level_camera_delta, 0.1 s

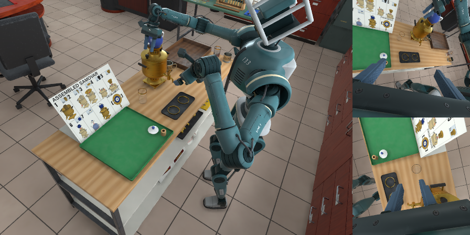R -114 665 1190, -17 95 -27, -83 1 55, 36. L 83 523 754, -23 66 71, 74 -36 57, 110. Base. Camera 1056, 5 72 69, 100 -7 0

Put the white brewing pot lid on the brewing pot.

R499533456492497505500 L500500500 B500500500
